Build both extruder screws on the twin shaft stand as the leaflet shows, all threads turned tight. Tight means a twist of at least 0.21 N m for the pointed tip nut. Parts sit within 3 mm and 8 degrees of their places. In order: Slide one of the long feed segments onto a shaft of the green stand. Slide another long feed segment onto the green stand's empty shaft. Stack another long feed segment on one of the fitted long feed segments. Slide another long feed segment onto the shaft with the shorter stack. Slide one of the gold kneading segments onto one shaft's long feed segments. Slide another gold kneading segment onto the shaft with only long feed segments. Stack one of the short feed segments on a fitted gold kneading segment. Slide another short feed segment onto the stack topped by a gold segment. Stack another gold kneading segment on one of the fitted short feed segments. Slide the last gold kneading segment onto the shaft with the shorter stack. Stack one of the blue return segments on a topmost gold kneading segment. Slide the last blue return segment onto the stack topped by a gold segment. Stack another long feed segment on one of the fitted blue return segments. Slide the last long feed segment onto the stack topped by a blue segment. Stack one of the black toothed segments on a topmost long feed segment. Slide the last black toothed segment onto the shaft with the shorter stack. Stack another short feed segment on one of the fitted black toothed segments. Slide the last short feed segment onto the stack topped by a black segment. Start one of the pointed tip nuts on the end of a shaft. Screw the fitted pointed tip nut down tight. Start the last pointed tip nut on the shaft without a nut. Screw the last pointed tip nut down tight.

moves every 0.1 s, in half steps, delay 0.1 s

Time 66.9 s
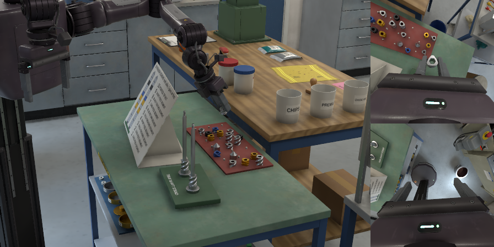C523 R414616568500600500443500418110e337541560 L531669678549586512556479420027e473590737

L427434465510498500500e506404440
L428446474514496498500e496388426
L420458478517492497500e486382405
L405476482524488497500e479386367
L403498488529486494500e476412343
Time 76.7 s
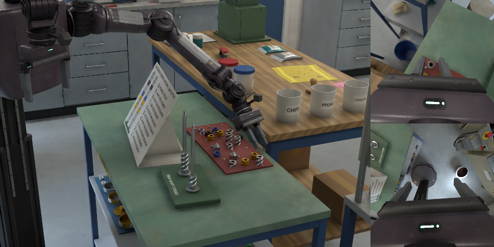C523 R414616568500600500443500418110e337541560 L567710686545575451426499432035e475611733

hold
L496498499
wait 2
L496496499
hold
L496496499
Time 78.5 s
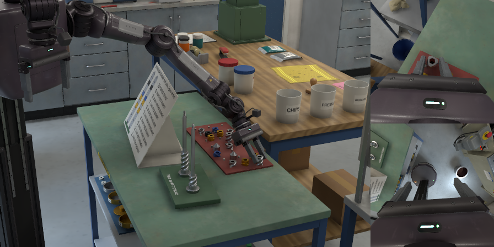C523 R414616568500600500443500418110e337541560 L567724686545574450426500433035e475623725

hold
hold
L497498500500500500485
hold
hold
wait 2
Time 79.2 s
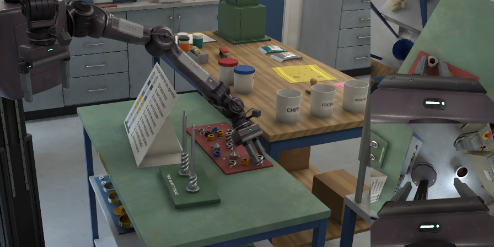C523 R414616568500600500443500418110e337541560 L567724686545574451426500433027e475623725

hold
L497484500
L497462500
L497440498498498499490
L493424495
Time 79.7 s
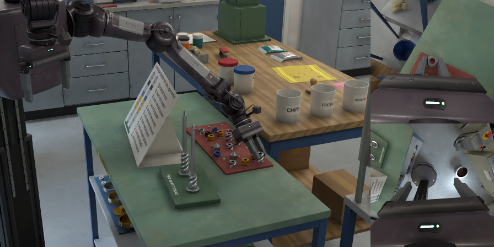C523 R414616568500600500443500418110e337541560 L567719686545574451426500433026e475620727

L487420491500496500500
L475430483502488501500
L462436473500482500500
L453428467500476500500
L445424464500472500500
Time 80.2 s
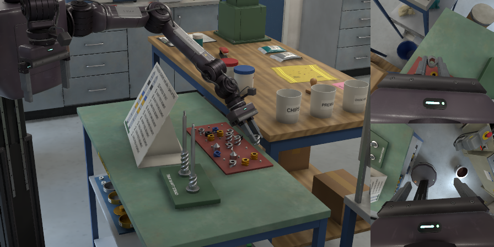C523 R414616568500600500443500418110e337541560 L561700682551574456434500425026e471605741

L442424461500472500500
L438428463500472500500
L436428462500472500500
L434432461499472502500
L433436460499470502500
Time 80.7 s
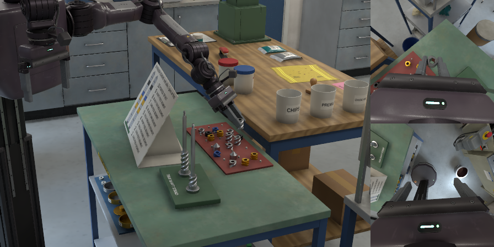C523 R414616568500600500443500418110e338541560 L545680672561574471457500410026e464599751

L428442459500470500500e521482473
L425446457500470500500
L425450454500470500500
L421456452502470501500
L423464450502472501500e562466385
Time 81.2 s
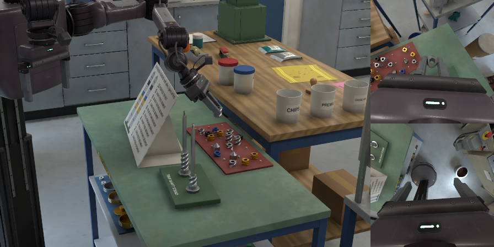C523 R414616568500600500443500418110e338541560 L525665661566574488483500402026e470595744

L426472448499474502500e550436367
L430478450499474502500e528392353
L437482458502474501500e504382346
L444486465503476500500e486404360
L455494473503482500500e482440394
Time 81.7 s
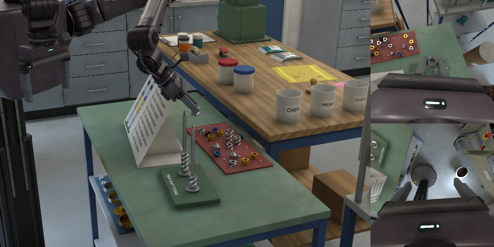C523 R414616568500600500443500418110e338541560 L507659648567574503506499400026e479574710

L471498482502490501500e482464431
L487500491499494502500e490484466
L496500499
hold
hold
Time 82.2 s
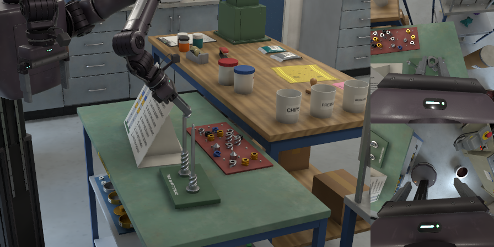C523 R413616568500600500443500418110e337541560 L502658644566574509513500401026e475565694

hold
L498498499
L505498486e494492481
L513500475e485482465
L516498467e481480457
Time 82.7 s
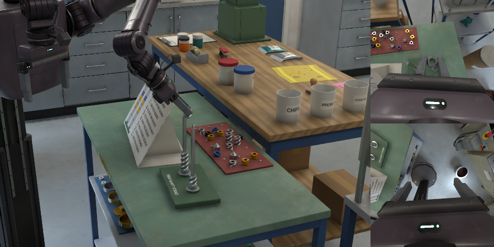C523 R413616568500600500443500418110e337541560 L503658642566574509513500401026e474564693

L516498467500498500500e483484458
L513502475e489494468
L508506486
L502508497
L499510502
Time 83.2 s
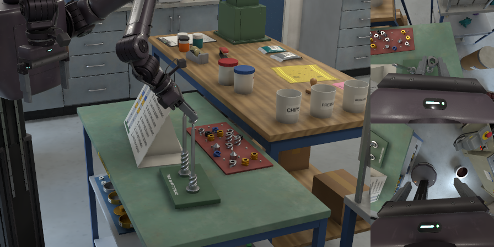C523 R413616567500600500443500418110e337541560 L507660635566574510514500401026e471561684

L498514503
L498518503
L499522502
L499524502
L498526503
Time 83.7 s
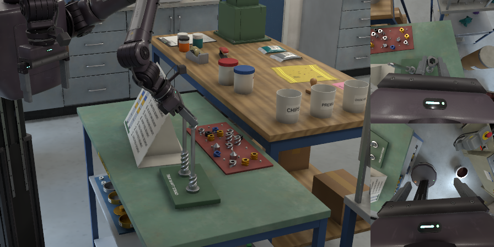C523 R413616568500600500443500418110e337541560 L507665635566574509514500401026e472564682

L498530503
L497542500e512536484
L497554500e514546480
L497570500e511552474
L497582500e510560473
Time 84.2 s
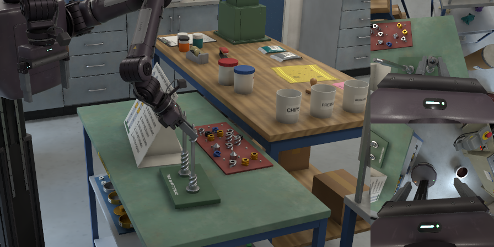C523 R413616568500600500443500418110e337541560 L507677635566574510514500401026e474572679

L497586500e514578483
L497584500e516586494
L497576500e515586506
L497560500e509568504
L497544500e504546501
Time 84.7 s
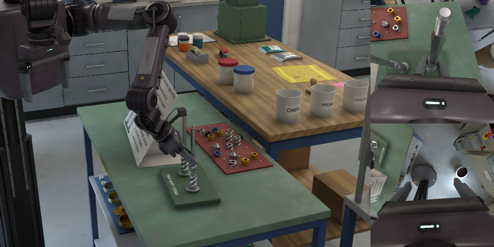C523 R414616568500600500443500418110e337541560 L507700635566574510514500401026e478592675

L497528500e500532503
L497518500e501526506
L497510500e500522507
L497504500
hold
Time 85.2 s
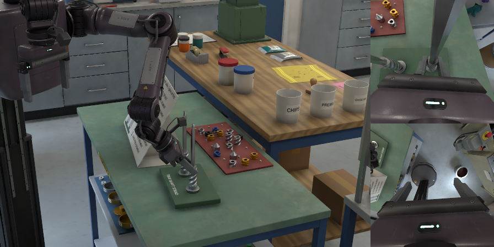C523 R413616568500600500443500418110e337541560 L507706635566574510514500401026e479601677

hold
L497500500500500500510
L497500500500500500508
hold
hold
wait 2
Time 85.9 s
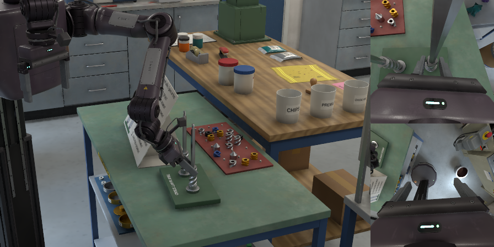C523 R413616568500600500443500418110e337541560 L507707635566574510514500401034e479601677

L499486504
L499462504
L499436502
L499412502
L499398502e501434520
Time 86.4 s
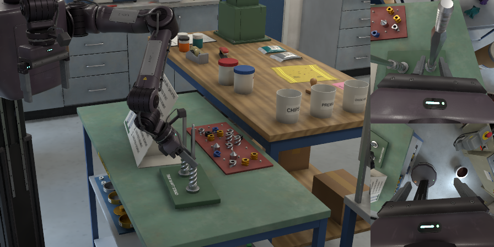C523 R413616568500600500443500418110e337541560 L507697635566574509514500401034e479597679

L499394502e491414509
L499394502e480402501
L499394502e472400505
L499398504e471412514
L501408508500498500500e470424515
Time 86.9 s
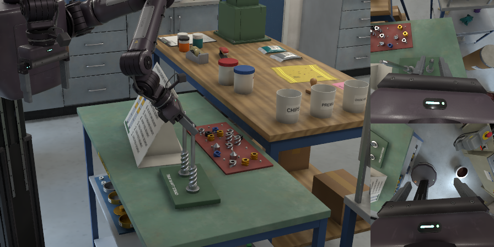C523 R413616568500600500443500418110e337541560 L507668635566574509514500401034e476573683

L508430520500494500500e476444520
L517458539499488502500e489470526
L529482560499480502500
L540498582498474503500
L543510594498470503500
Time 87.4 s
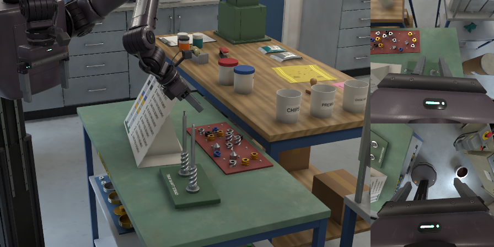C523 R413616568500600500443500418110e337541560 L511655645564575516525499403034e472560691

L546520598498468503500
L543530594496468502500e512522542
L540538592496468502500e514532542
L537542590498468503500e517540539
L535548589498468503500
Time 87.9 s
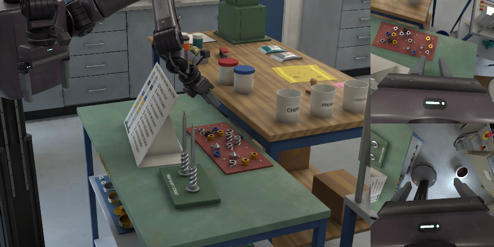C523 R413616568500600500443500418110e337541560 L524663671554578532553498415034e475565707

L531554588497470500500
L525558586497470500500e512548528
L519560584498470503500e511558532
L514562584498470503500e509564536
L510562583496470502500e506562533
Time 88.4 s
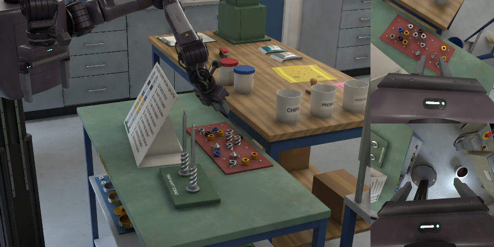C523 R414616568500600500443500418110e337541560 L532679695540580544576498435034e479578717

L506564585496470502500e503556527
L499562585496470502500e500550524
L492560585497470500500e496554529
L482558585499472502500e495550528
L475556588498472503500e491542530
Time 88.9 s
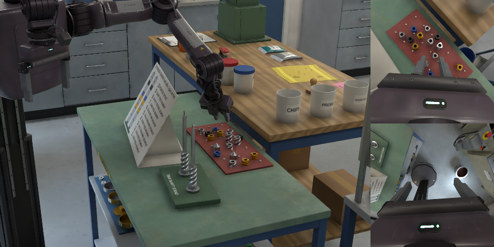C523 R414615568500600500443500418110e337541560 L533697718525582552591498459034e478593726

L472548581496472502500e486536530
L469538571496476502500
L470528557499482502500
L477520540500486500500
L484510523500492500500
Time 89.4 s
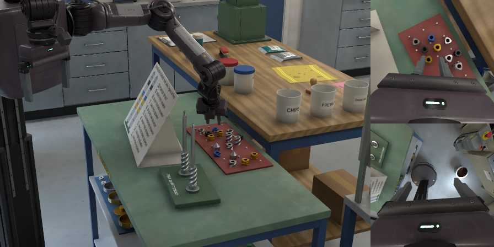C523 R414616568500600500443500418110e337541560 L526709738511584554598500480034e475601735

hold
hold
hold
hold
L497512500
L497528500e505524486
